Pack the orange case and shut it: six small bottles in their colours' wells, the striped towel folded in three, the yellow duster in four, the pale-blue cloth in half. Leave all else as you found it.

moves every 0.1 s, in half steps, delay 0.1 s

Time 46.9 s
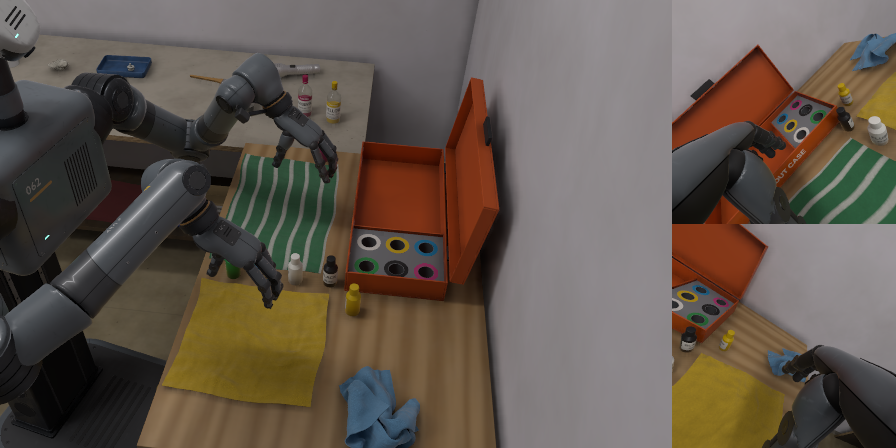C543 R471712437500600500594500467096t517487622i529606624m506607625r482607621e400678371 L492719527500600500405501532096t517513622i529394623m506393625r482393621e423737574

hold
R500498500
R500494500
R500490500e500490500 Le489494501
R500484500e500482500 L500502500e483488503
R498480501e500478500 Le481486504
R498476501e500476500 Le479486503
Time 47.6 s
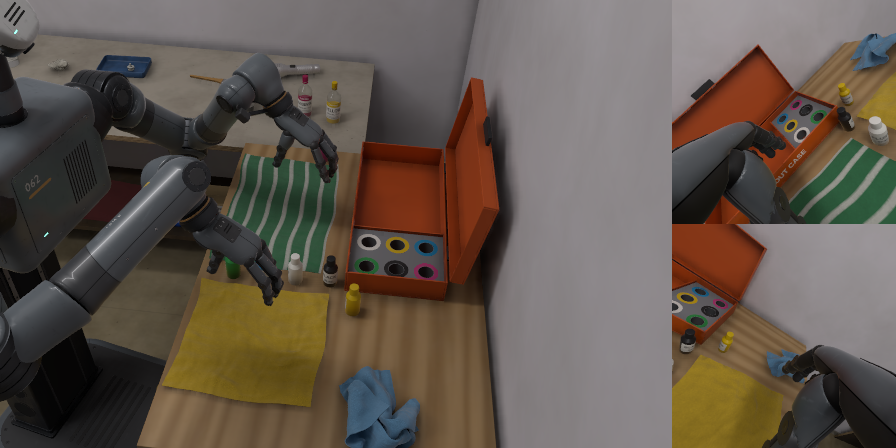C543 R471709437500600500594500467096t517487622i529606624m506607625r482607621e400676371 L492719527500600500405501532096t517513622i529394623m506393625r482393621e422736575

R500472500e500470500 Le476482502
R500468500e500468500 Le472478504
R500464500e500464500 L498502501e471474505
R500462500e500462500 Le470472503
R500460500e500460500 Le470470503
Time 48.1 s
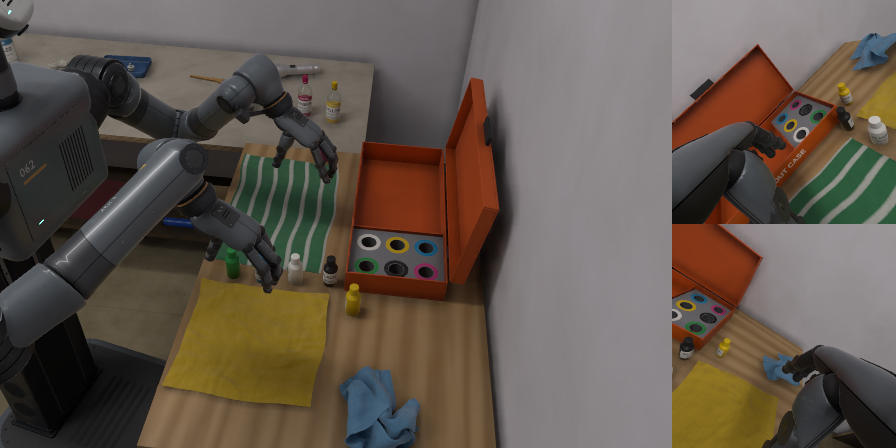C543 R471701437500600500594500467096t517487622i529606624m506607625r482607621e400668371 L492719527500600500405500532096t517513622i529394623m506393625r482393621e415730576

R500458500e500458500 Le471468502
R500456500e500458500 Le471468502
R499456498e500458500 Le470468501
R498456501e500458500 Le472466500
R498458501e500458500 Le473466501
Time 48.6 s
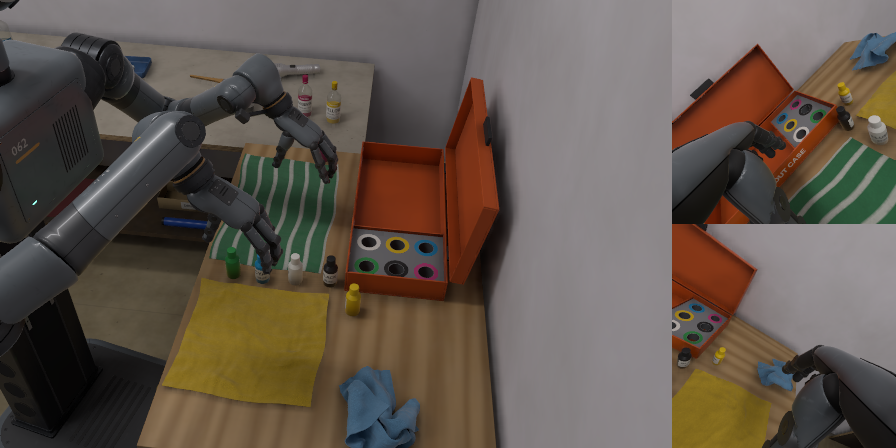C543 R471689437500600500594500467096t517487622i529606624m506607625r482607621e400656371 L492719527500600500405500532096t517513622i529394623m506393625r482393621e407722576

R500460500e500458500 Le475466500
R500462500e500460500 Le475466500
R500464500e500462500 L498500501e477464499
R500466500e500464500 Le478466498
R500470500e500470500 Le483472498
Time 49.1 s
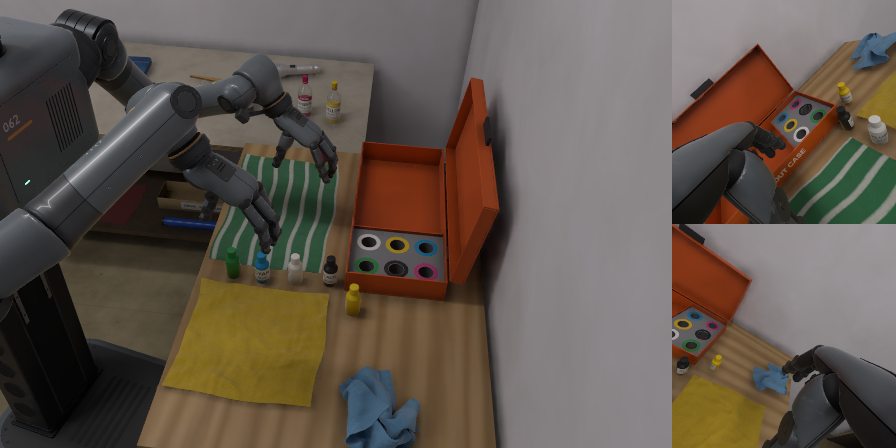C543 R471679437500600500594500467096t517487622i529606624m506607625r482607621e400645371 L492719527500600500405501532096t517513622i529394623m506393625r482393621e401712576

R500476500e500476500 Le487478498
R500480500e500480500 Le490482499
R500484500e500484500 L500498500
R500490500e500490500
R500494500
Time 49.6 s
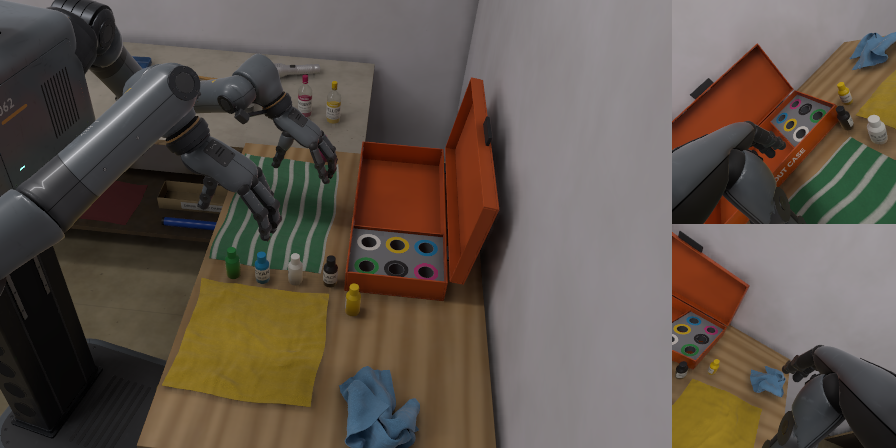C543 R471672437500600500594500467096t517487622i529606624m506607625r482607621e400639371 L492719527500600500405500532096t517513622i529394623m506393625r482393621e397706576

hold
hold
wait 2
Lr501513502
Lr504545493
Lr505560469
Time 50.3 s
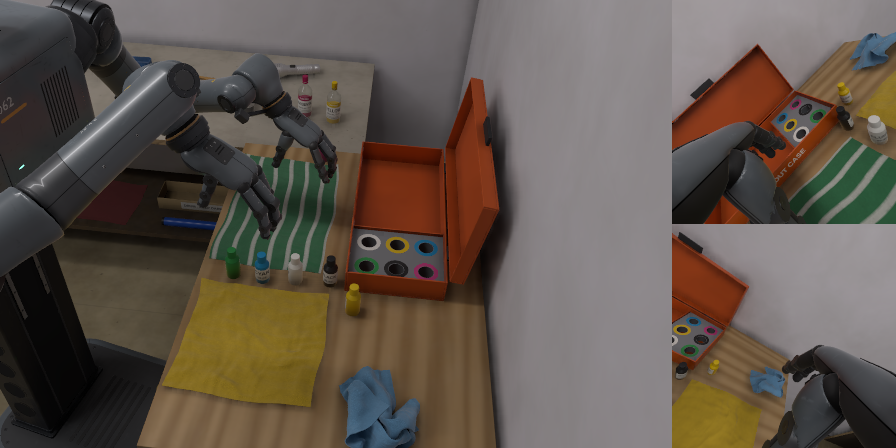C543 R471672437500600500594500467096t517487622i529606624m506607625r482607621e400638371 L492719526500600499405501532096t517513622i529394623m506393625r482396622e397706576

Lr503548451
Lr501522455
hold
hold
L499502489500498500500t500499500i500501500m500501500r500500497
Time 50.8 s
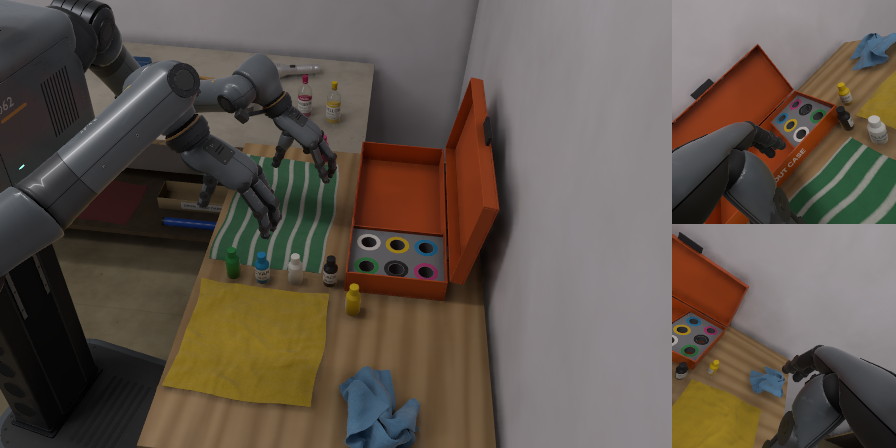C543 R471672437500600500594500467096t517487622i529606624m506607625r482607621e400638371 L492719526500600499405501532096t517513622i529394623m506393625r487460570e397706576

L500502475500496500500t500494502i499506501m500507500
L498504460500494500500t500488502i499511501m500512500
L497506446500494500500t500486501i499514501m500512500
L497506442500494500500t500489500i499512500m500512500
L498506444502492499500t500491499i499511500m500512500
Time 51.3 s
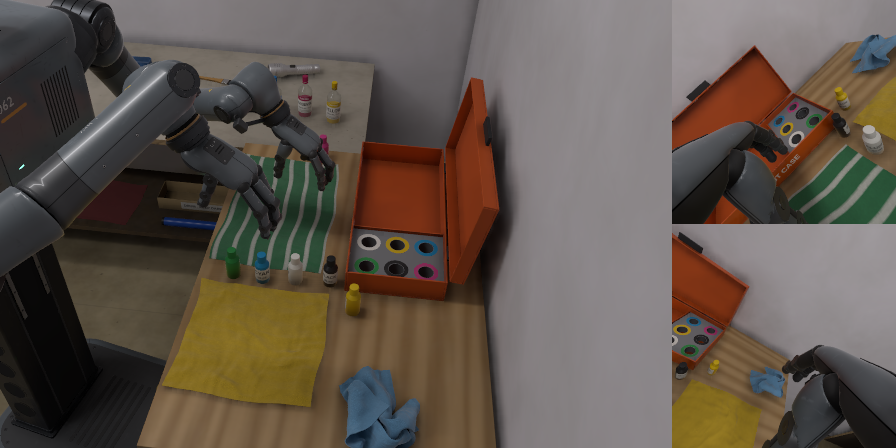C543 R471672437500600500594500467096t517487622i529606624m506607625r482607621e400638371 L492720518500600499404501528080t517502624i528406625m506404625r487460567e400708572

L499506445502492499500t500489500i499511500m500512500
L498506444501492502500t500486500i499512500m500512500
L498504444500492500500t500496500i500501500m500501500
L496506445500492500500t501486499i500505500m500506499r500500498
L496506445500494500500t500499500m500504500r500500499
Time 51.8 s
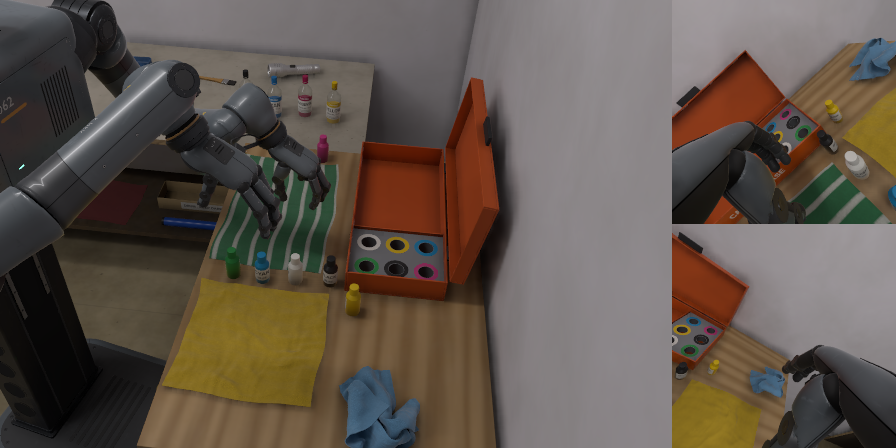C543 R471672437500600500594500467096t517487622i529606624m506607625r482607621e400638371 L491721503501600500402500521048t517486624i526422625m506420625r487460567e406711563

L498506444500494500500t500497500r500500501
L498506444500492500500t500494499i500505499m500504499r500500501
L497506446500492500500t501480496i499510498m500509498r500500498
L497514454500494500500t499501500i500499500m500501500r500499500
L498522464498496501500t499507501i500496501m500498501r500500501
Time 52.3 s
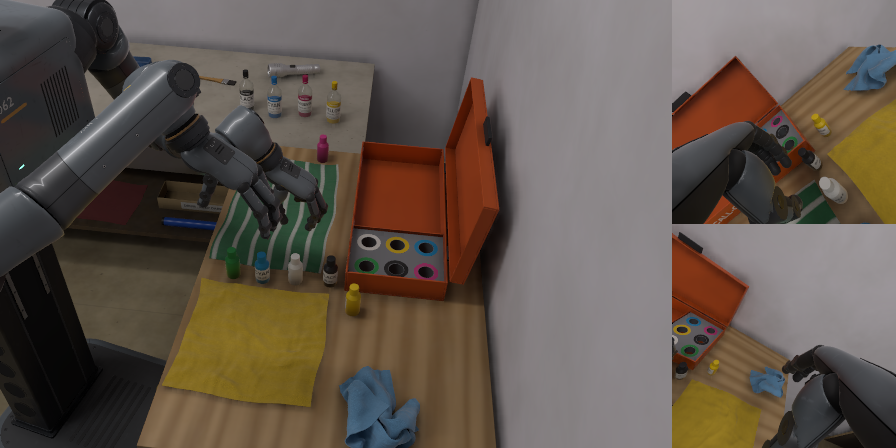C543 R471672437500600500594500467096t517487622i529606624m506607625r482607621e400638371 L491723488500600501401500514030t518474622i526429624m506427623r487460566e411713553

L499526482
L499526494500500500500
L500528500
L500528500
L500522500
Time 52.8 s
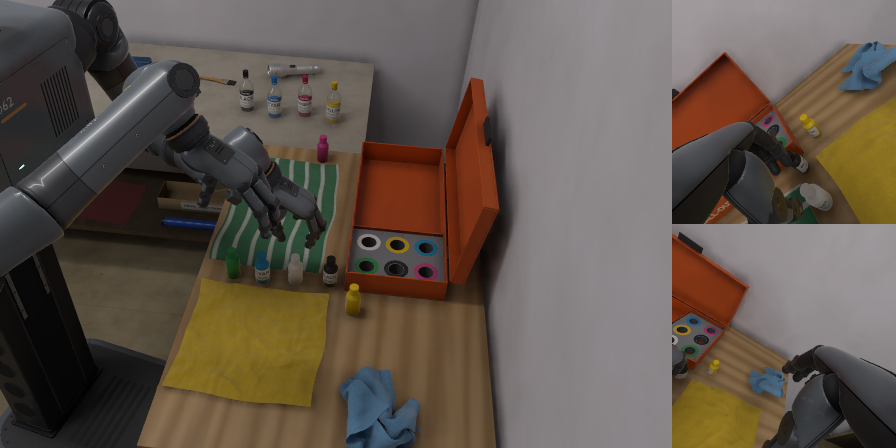C543 R471672437500600500594500467096t517487622i529606624m506607625r482607621e400638371 L490729483500600500401500512039t516481623i526425625m506426624r487460567e411713550

L500514500
L500508500
hold
hold
hold
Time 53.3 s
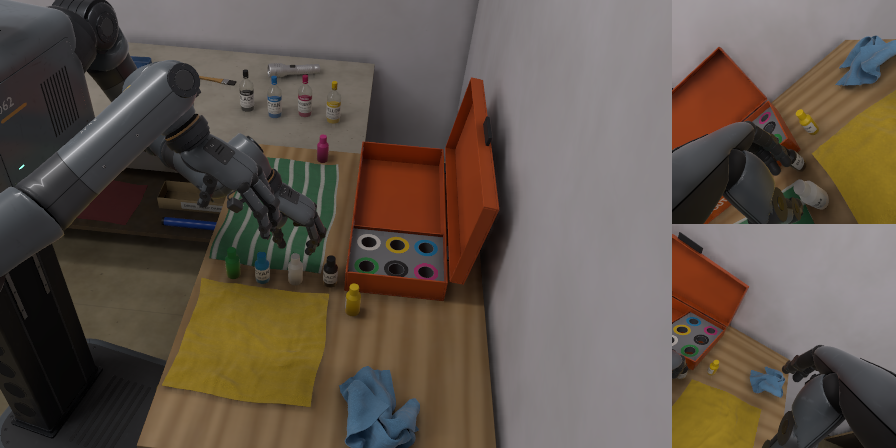C543 R471672437500600500594500467096t517487622i529606624m506607625r482607621e400638371 L491733483500600500401500512039t516481623i526425625m506426624r487460567e409714551

L498504501
L499510498
L499518498e498496505
L498524497
L499526498
L498524497
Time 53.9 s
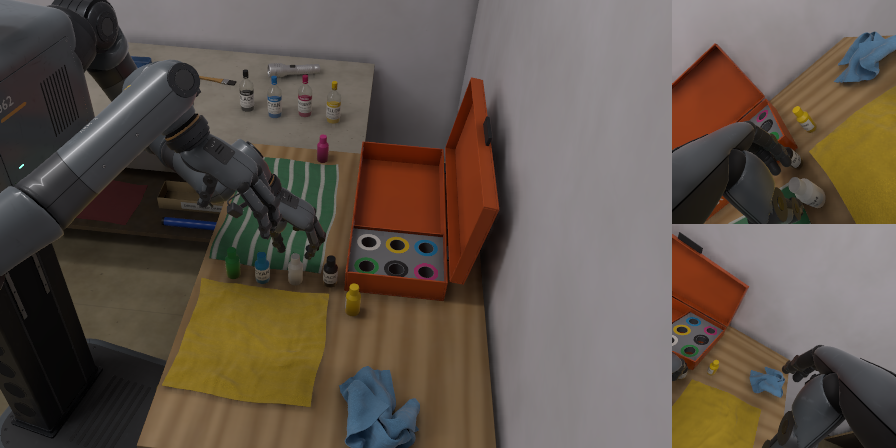C543 R471672437500600500594500467096t517487622i529606624m506607625r482607621e400638371 L490736483500600501401500512039t516481623i526425625m506426624r487460567e409713552

L498518497
L499514498
hold
hold
hold
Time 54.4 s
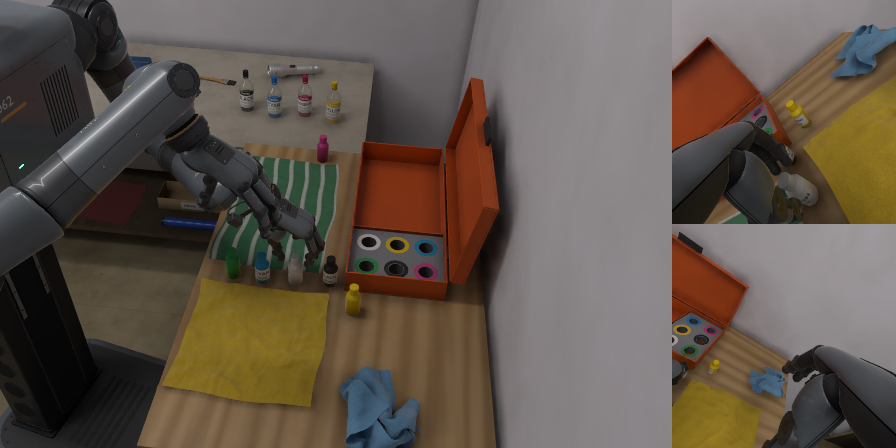C543 R471672437500600500594500467096t517487622i529606624m506607625r482607621e400638371 L490741482500600500401500512039t516481623i526425625m506426624r487460567e407714552

Lt500494500i499506500m500505500
hold
Li499506500m500505500
Lt500496500i499506500m500505500
Lt500496500i499506500m500505500
Li499506499m500505500
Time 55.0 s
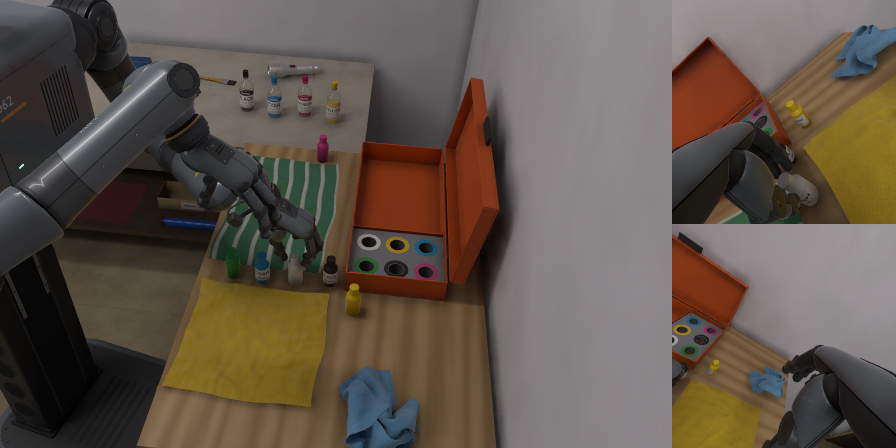C543 R471672437500600500594500467096t517487622i529606624m506607625r482607621e400638371 L490741482500600500401500512026t517475623i525432625m506432624r487460567e407714552

Lt500496500i499507499m500505500
Lt500496500m500505500
Lt500496500i500504500m500505500
Lt500501500i500499500m500505500
Lm500505500
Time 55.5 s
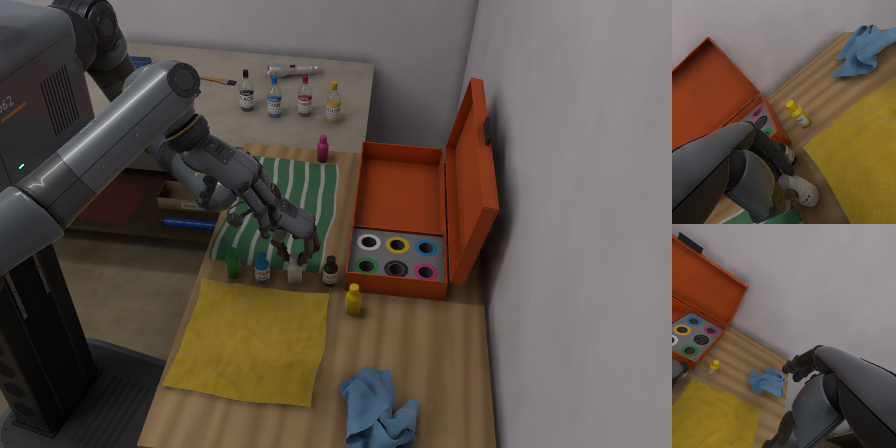C543 R471672437500600500594500467096t517487622i529606624m506607625r482607621e400638371 L490741482500600500401500512014t516470624i525440625m506440625r487460567e408714552

Lm500505500
Lt501493499i500503500m500501499r500500499
Lt501489497i500505499m500501498r500500497
Lt501491498i500504499m500500499
Lm500502499r500500497
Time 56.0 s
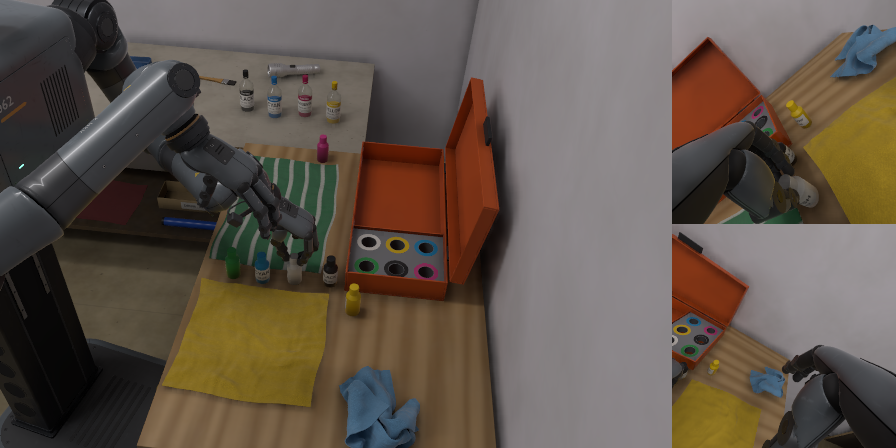C543 R471672437500600500594500467096t517487622i529606624m506607625r482607621e400638371 L490741482500600500401500512012t517470623i525440625m506442625r487460566e408714552

Lt501492498i500505498m500504498r500500497
Lr500500497
Lr500500497
L500494500r500500497
L500482500
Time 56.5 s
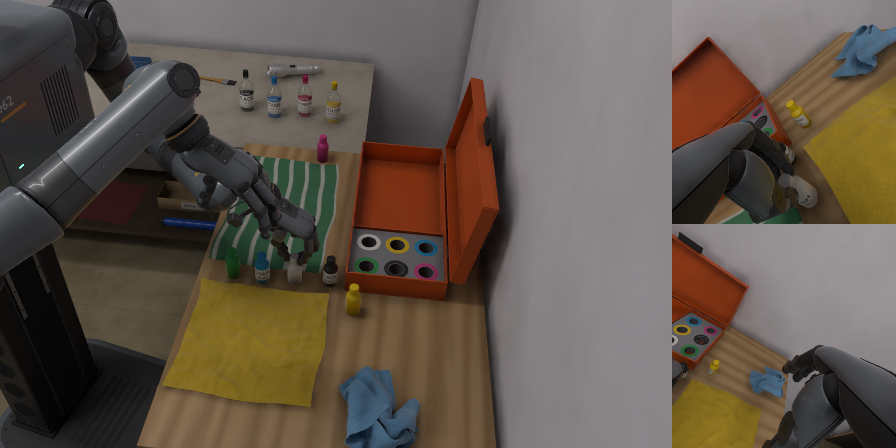C543 R471672437500600500594500467096t517487622i529606624m506607625r482607621e400638371 L490741482500600500401500512011t517469623i525440624m506442624r487460561e407714552

L499466498r500499497
L499452498
L502444499
L502442499t500491498r500499499
L506444503
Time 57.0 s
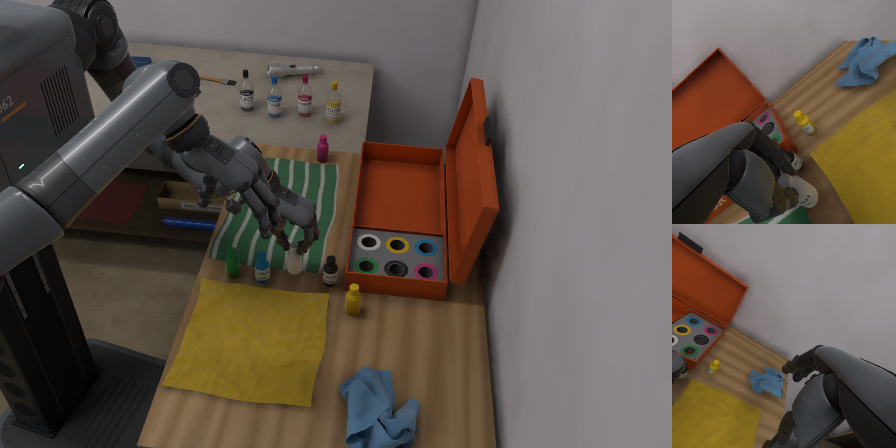C543 R471672437500600500594500467096t517487622i529606624m506607625r482607621e400638371 L490732482500600500401500512011t517469623i525440624m506442624r487459557e410713550

L514446508
L530458517
L553476528
R500500500 L566488536e536484512
L570496538
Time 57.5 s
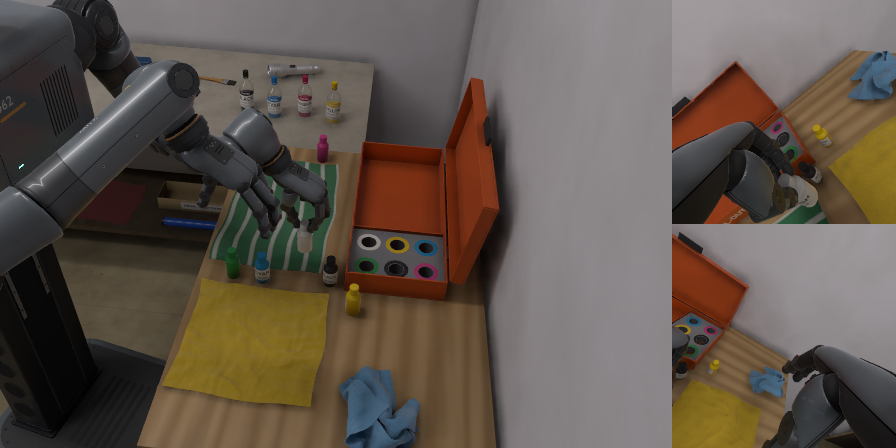C543 R471672437500600500594500467096t517487622i529606624m506607625r482607621e400638371 L495720485500600500401500512011t516469623i525440624m506442624r487458557e417711548

L570498538
L570498538
L568498539t502490497i500506498m500504498r500499500
L568500539t502488497i499507498m500505498
L566502536499498498500
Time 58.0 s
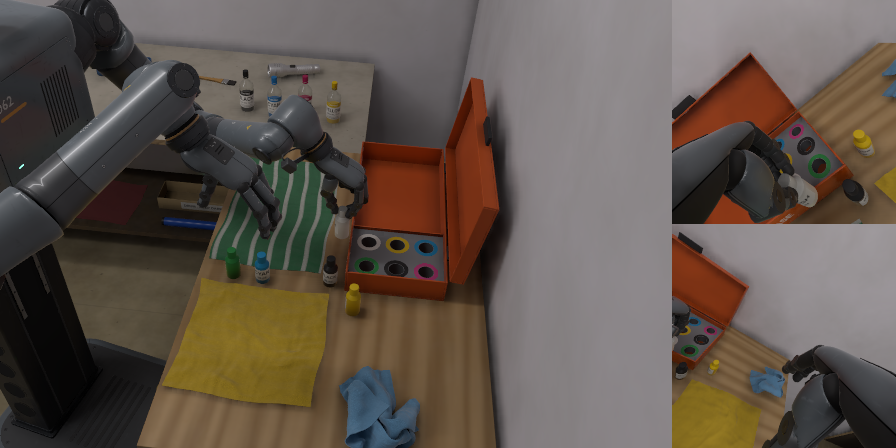C543 R471672437500600500594500467096t517487622i529606624m506607625r482607621e400638371 L516719496499600501401499512011t516469623i525440624m506442624r486458557e426706550

L562508536
L548518528
L525526516
L507530505
L501532502t501490497m500504498
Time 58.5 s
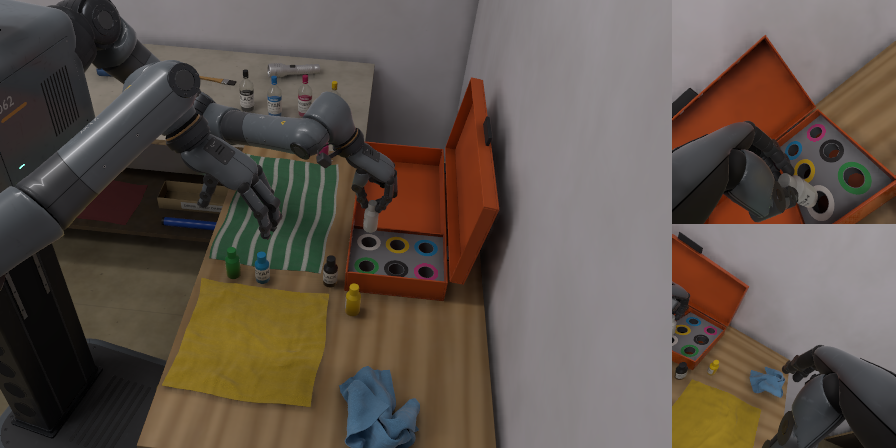C543 R471672437500600500594500467096t517487622i529606624m506607625r482607621e400638371 L530723504500600500401500511010t516468623i525440625m506442624r486457557e432703551

L500530500t501492498i500506498m500503499
L497524499
L497516499
hold
hold
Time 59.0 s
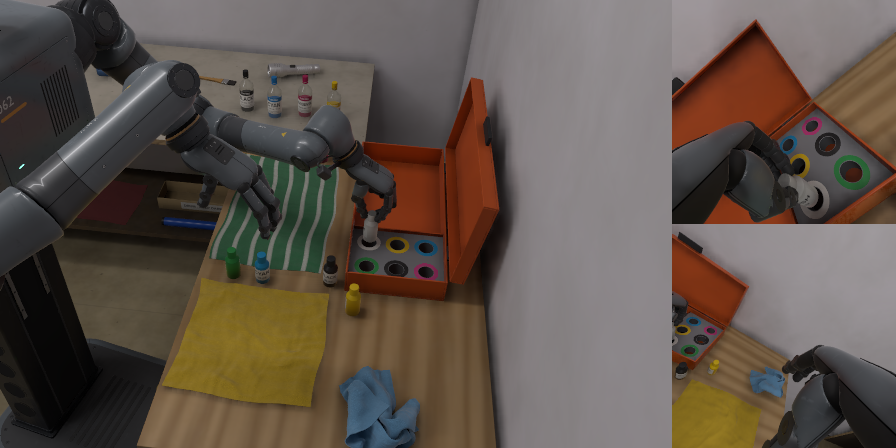C543 R471672437500600500594500467096t517487622i529606624m506607625r482607621e400638371 L530730504500600500401500511011t516468623i525440624m506442624r486457557e430704551

hold
hold
L500502500
L500506500
L500510500
L500514500
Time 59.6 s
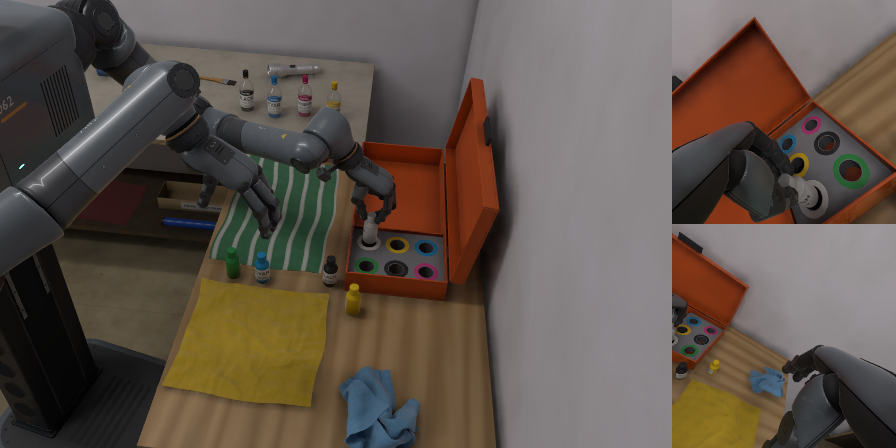C543 R471672437500600500594500467096t517487622i529606624m506607625r482607621e400638371 L530731504500600501401500511011t516469623i525440624m506442624r486457557e430704551

L500516500
L500516500
L498514501
L498514501
L500514500
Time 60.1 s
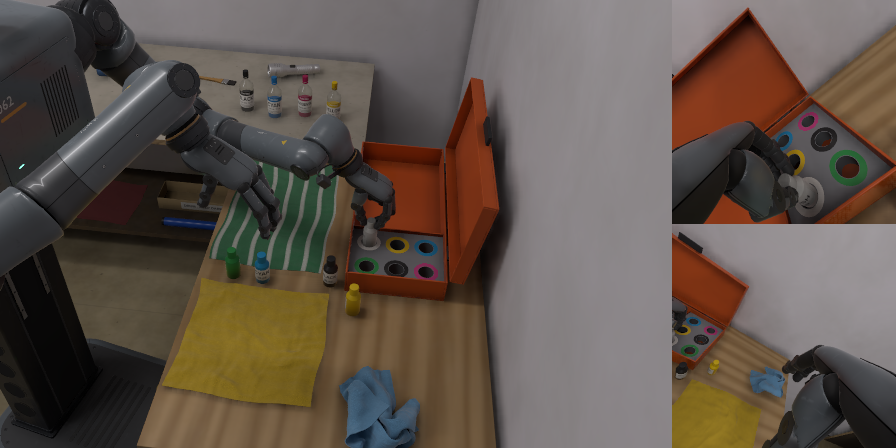C543 R471672437500600500594500467096t517487622i529606624m506607625r482607621e400638371 L530735504500600501401500511011t516469623i525440624m506442624r486457557e429705550

L500516500
L500516500
L500514500
L500510500
L498508501
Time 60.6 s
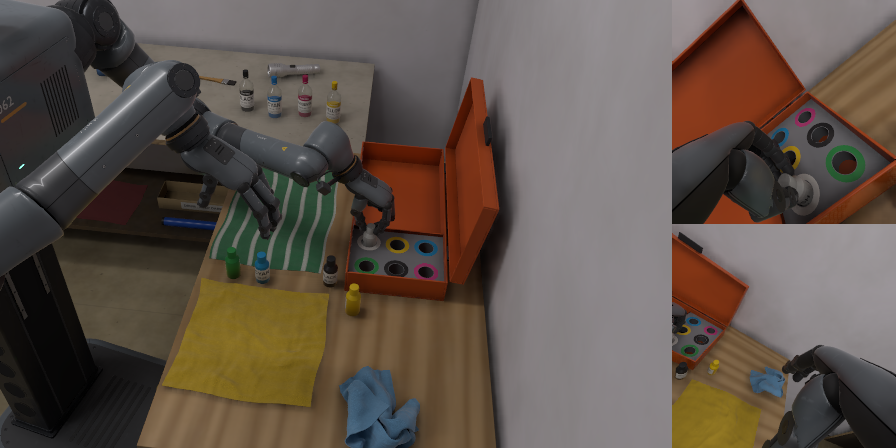C543 R471672437500600500594500467096t517487622i529606624m506607625r482607621e400638371 L531739504500600500401500511011t516469623i525440624m506442624r486457557e428705550

hold
hold
hold
L500500500t500496499i500503499m500502499
Lt501500500i500501500m500501500
Lt500501500i500499500m500499500
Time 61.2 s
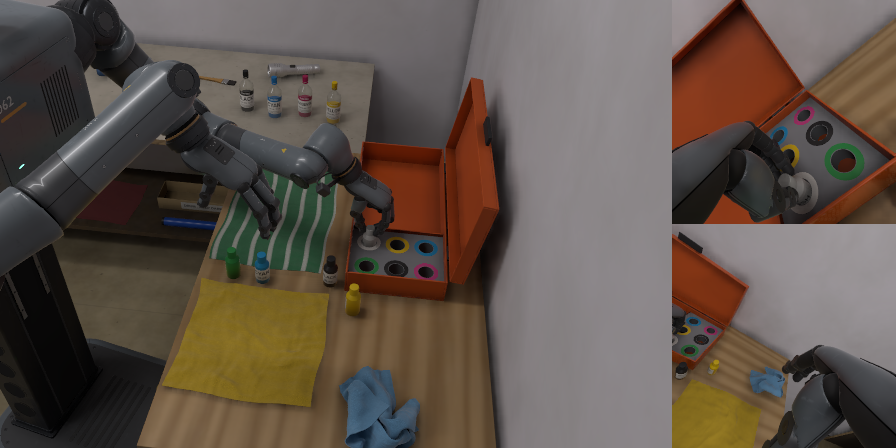C543 R471672437500600500594500467096t517487622i529606624m506607625r482607621e400638371 L530740504500600500401500511012t516469624i525440625m506442624r486457557e428705550

Lt500501500i500498500m500498500
Lt500502500i500497500m500497500
Lt500503500i500497500m500497500
Lt500508500i501492500m500490500r500501504
Lt500508500i501491500m500488500r500501505
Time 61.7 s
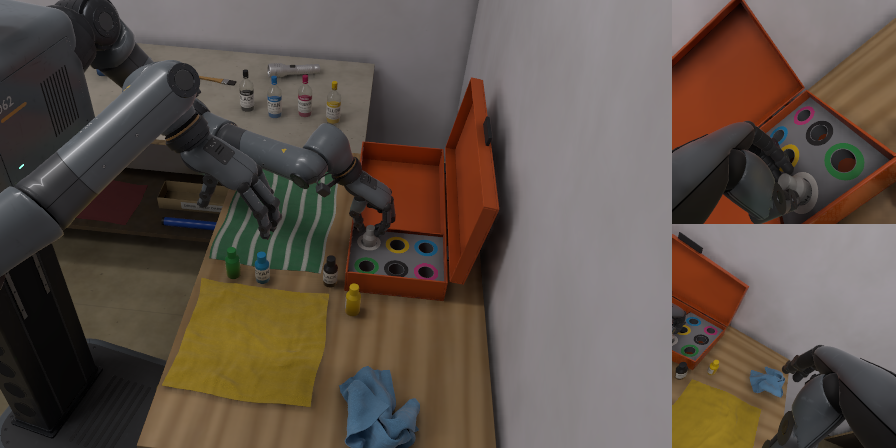C543 R471672437500600500594500467096t517487622i529606624m506607625r482607621e400638371 L530740504500600500401500511019t516473624i525436625m506438625r486457557e428706550

Lr500501505
Lt500502500r500501505
Lr500501504
Li500499500r500501504
hold
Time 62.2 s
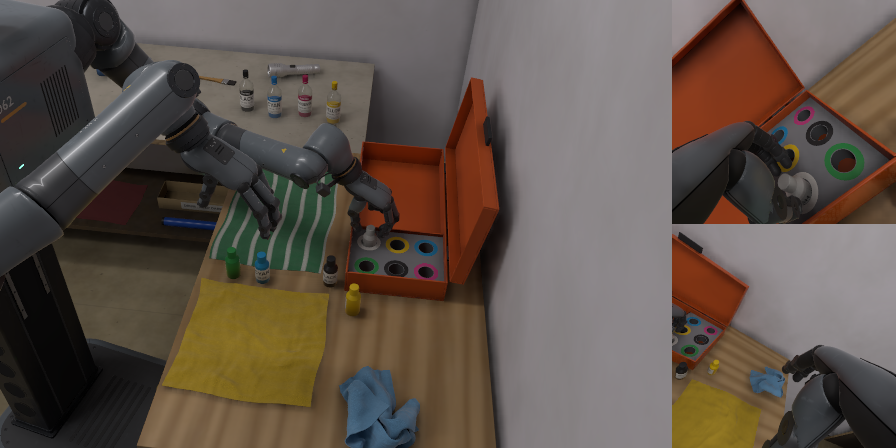C543 R471672437500600500594500467096t517487622i529606624m506607625r482607621e400638371 L530740504500600500401500511035t516479624i526428625m506427625r487459565e428706550

hold
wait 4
L500490500
L500480500
L500468500
L498462497
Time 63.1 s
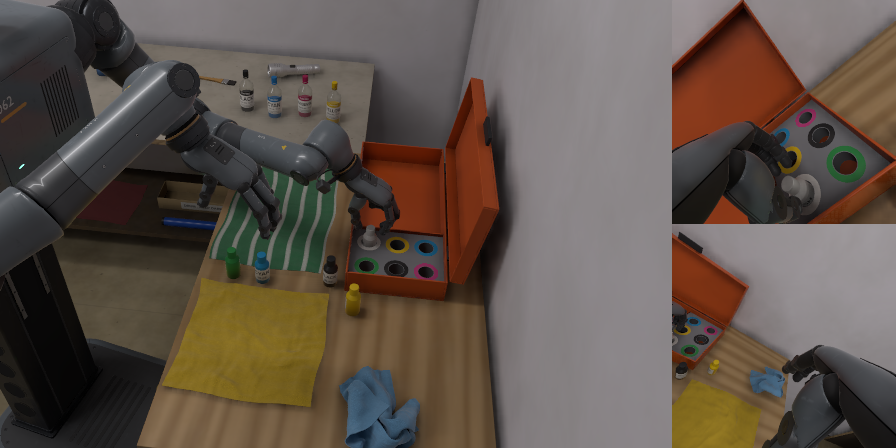C543 R471672437500600500594500467096t517487622i529606624m506607625r482607621e400638371 L530738504500600500401500511036t516479624i526427625m506427625r487459567e428705550

L489460488
L477466476
L460480458e493506495
L448492445
L442500439
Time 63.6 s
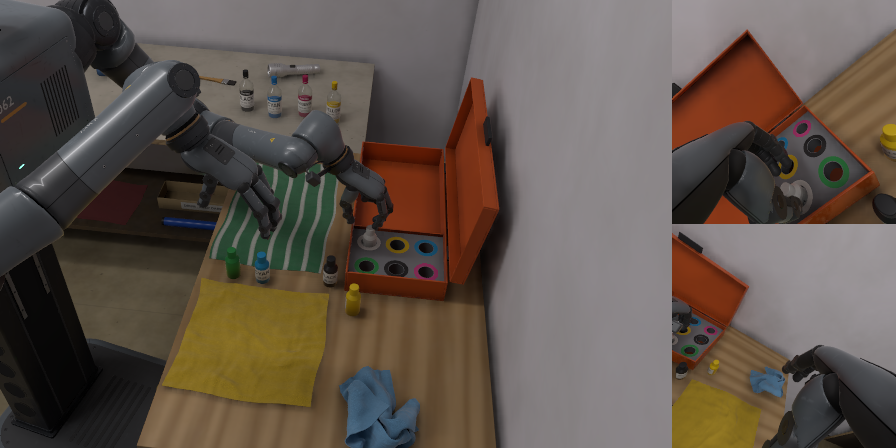C543 R471672437500600500594500467096t517487622i529606624m506607625r482607621e400638371 L525729499500600500401500511036t516479624i526427625m506427625r487459567e428705550

L444502438
L447508443
L453514451
L468520468
L485524486
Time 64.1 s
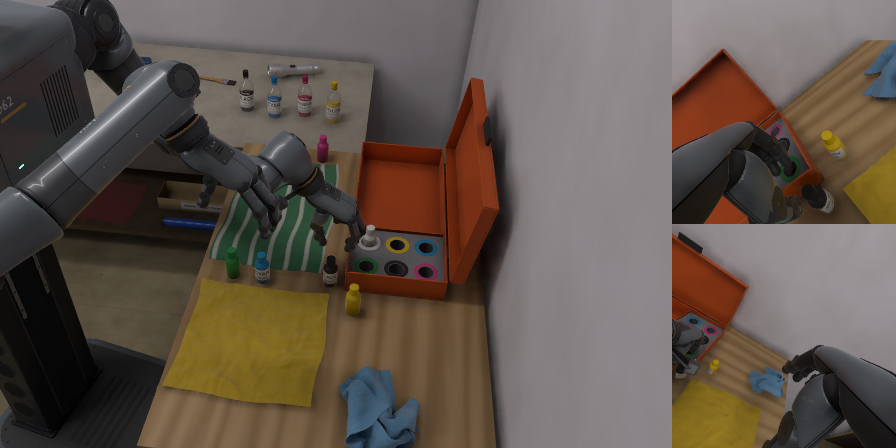C543 R471672437500600500594500467096t517487622i529606624m506607625r482607621e400638371 L510731482501600500401501511036t516479624i526427625m506427625r487459567e422710544

L495528496
L500528500
L500528500
L500526500
L498520501
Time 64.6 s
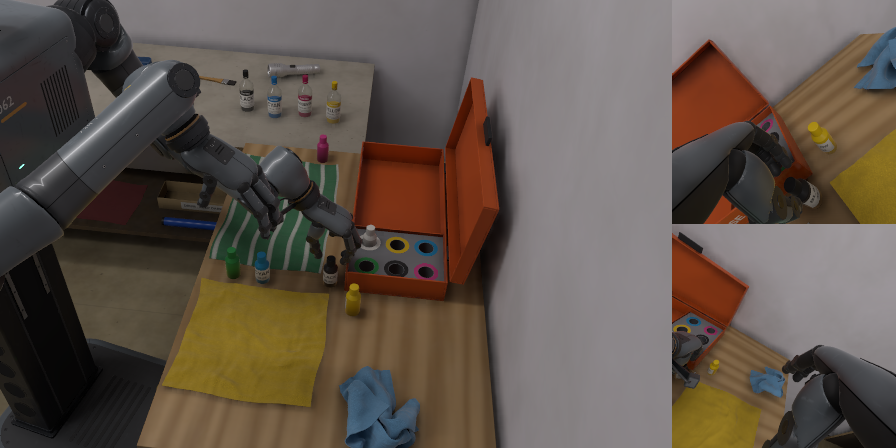C543 R471672437500600500594500467096t517487622i529606624m506607625r482607621e400638371 L509738481500600500401500511036t516479624i526427625m506427625r487459567e420711544

L498516501
hold
hold
hold
Lt501494500i500505500m500505500
hold
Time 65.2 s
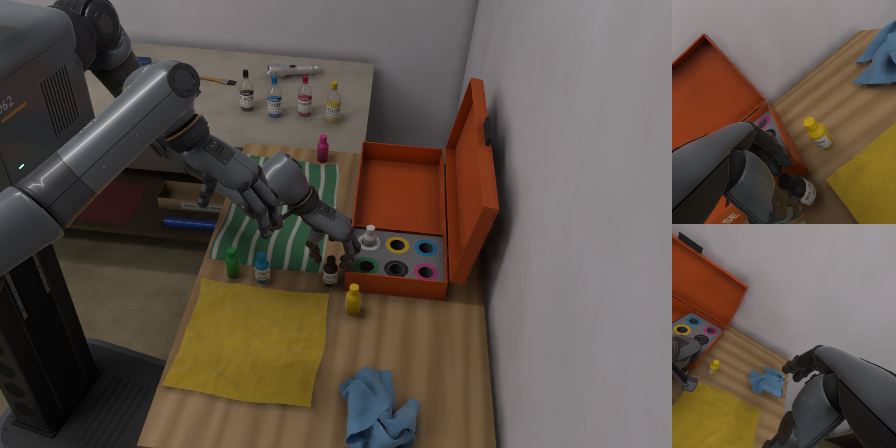C543 R471672437500600500594500467096t517487622i529606624m506607625r482607621e400638371 L509741481500600500401500511035t516479624i526427625m506427625r487459567e419711544

Lt500494500i499505500m500505500
Lt500495500i499505500m500505500
Lt500496500i499505500m500505500
L500500500t500496500i499506500m500505500
Lt500495500i499506500m500505500
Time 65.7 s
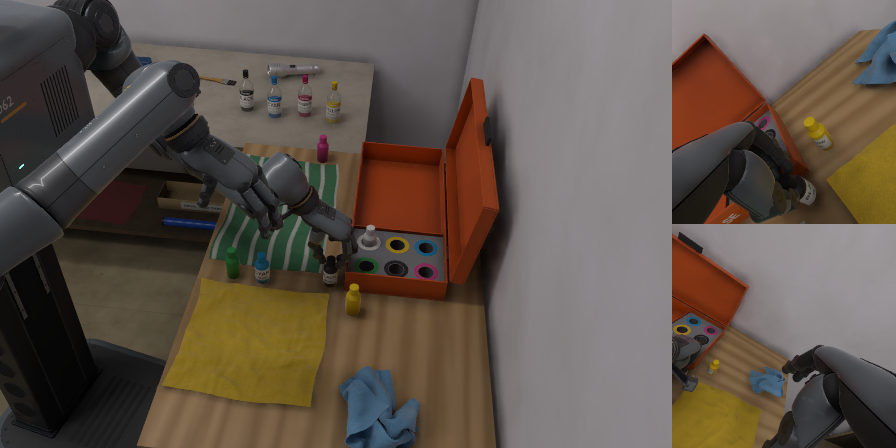C543 R471672437500600500594500467096t517487622i529606624m506607625r482607621e400638371 L509741481500600500401500511018t517470624i525436625m506436625r487459567e419711544

Lt500495500i499506500m500505500
Lt500500499i500501500m500505500
Lt500501499m500506499
Lt500494499i500505499m500501499
Lt501487497i499507498m500502498r500500498
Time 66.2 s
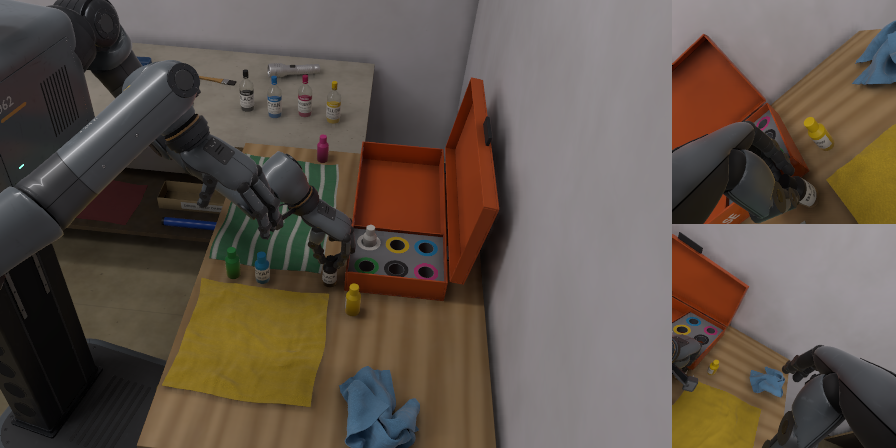C543 R471672437500600500594500467096t517487622i529606624m506607625r482607621e400638371 L509741481500600500401500511013t517471624i525439625m506442625r487459567e419711544

Lt501486497r500500497
Li499507498m500504499
Lm500504498r500500497
Lr500500497
hold
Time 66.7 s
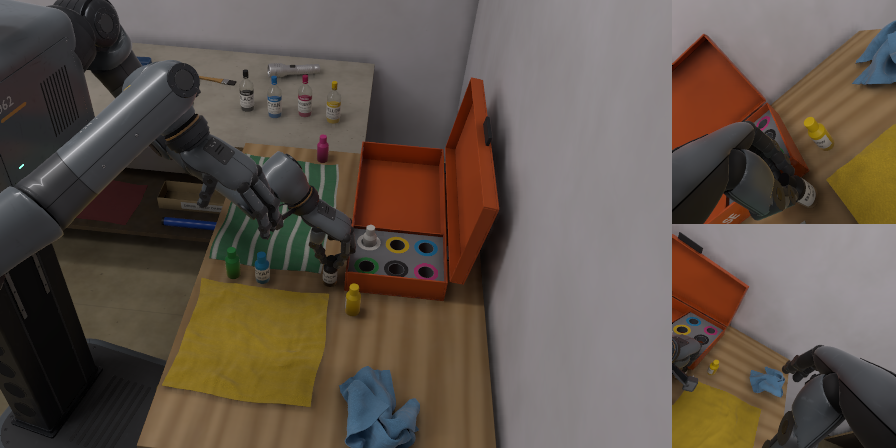C543 R471672437500600500594500467096t517487622i529606624m506607625r482607621e400638371 L509741481500600500401500511011t516468624i525440625m506441624r487459563e419711544

Lr500500497
Li499508497
Lr500499497
Lt502488496
Lt502487496r500499498
Lm500504498r500499498
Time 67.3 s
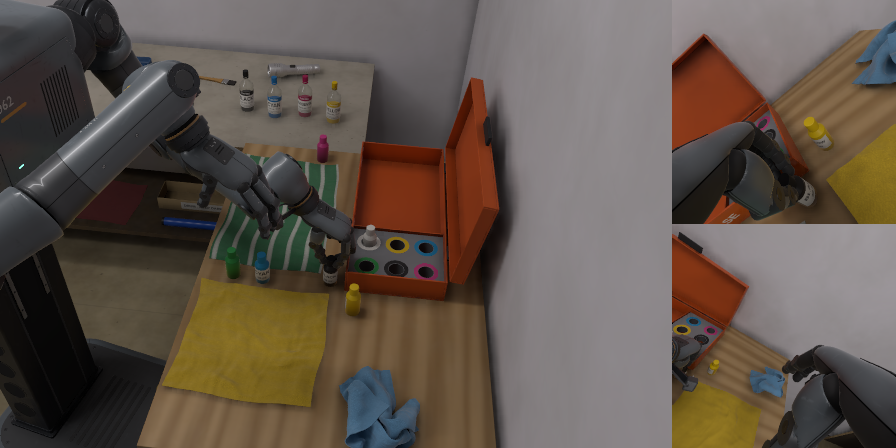C543 R471672437500600500594500467096t517487622i529606624m506607625r482607621e400638371 L509741481500600500401500511010t516468624i525440625m506441624r487459558e419711544

Li499509497m500505498
Lr500499499
Lt502487496
Lt503486496
L500494500
L500482500
L500466500i499510497
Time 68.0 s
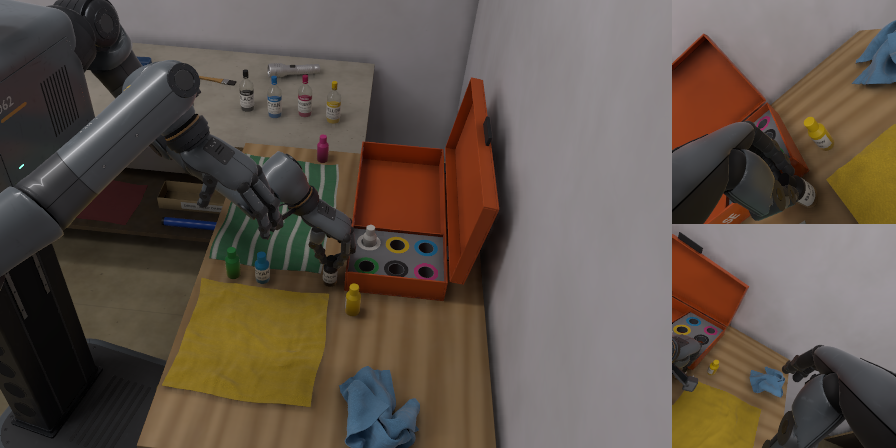C543 R471672437500600500594500467096t517487622i529606624m506607625r482607621e400638371 L509741481500600500401500511010t517467624i525440625m506441624r486457556e419711544

L500454500
L500446500
L500442500
L503442498
L509446500e528486496
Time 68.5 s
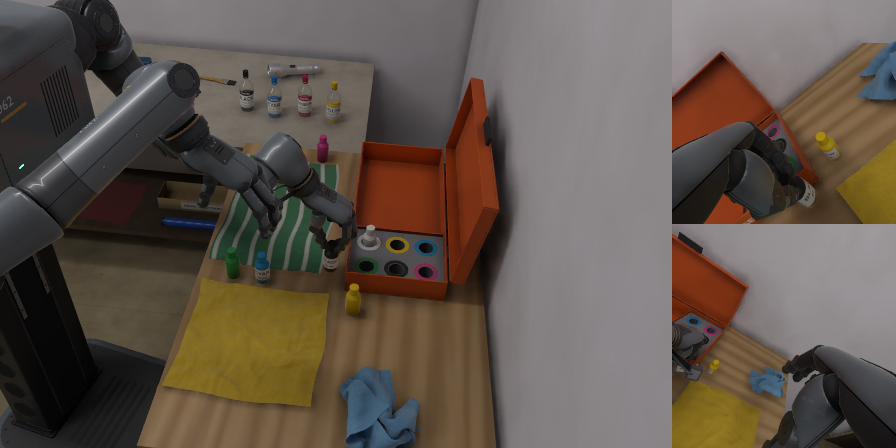C543 R471672437500600500594500467096t517487622i529606624m506607625r482607621e400638371 L509729481500600500401500511010t517467624i525440625m506441624r486457556e422710543

L528454500
L556470505
L575484506
L583494508
L585498507
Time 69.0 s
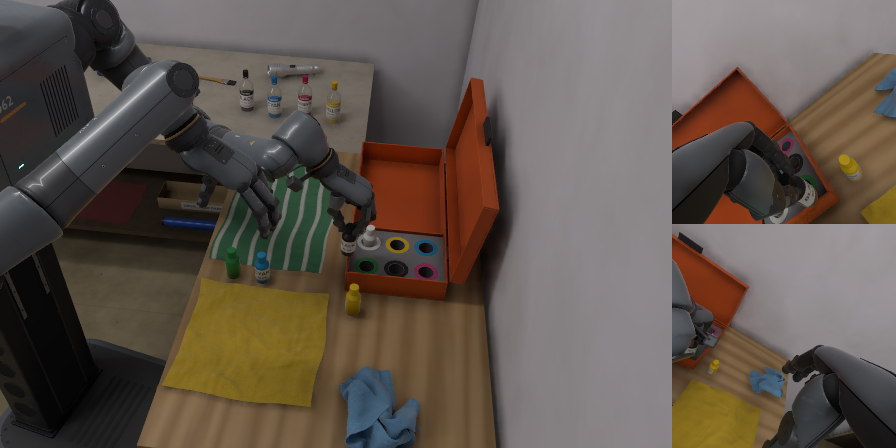C543 R471672437500600500594500467096t517487622i529606624m506607625r482607621e400638371 L519719482500600500401500511010t517467624i525440625m506441624r486457556e432704540

L585500507
L577506507
L566514506
L545524507499500498500
L523530503
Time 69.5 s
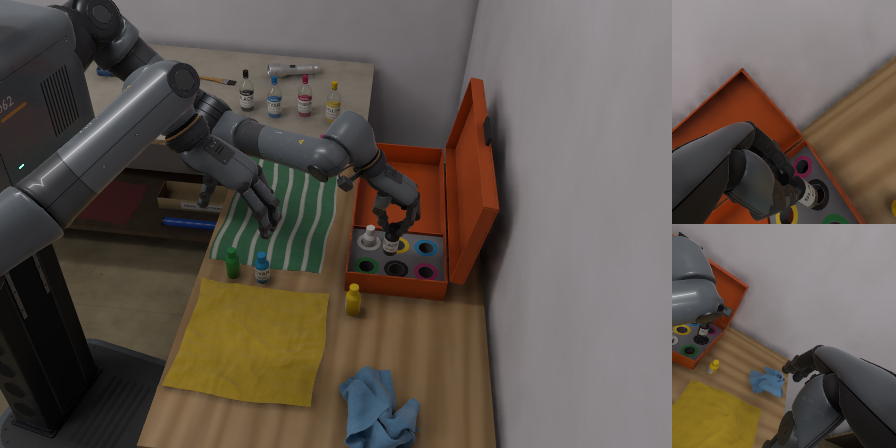C543 R471672437500600500594500467096t517487622i529606624m506607625r482607621e400638371 L539720483499600501401499511010t517467624i525440625m506441624r486457556e444695535

L505534502
L500534500
L498530501
L498524501
L500514500
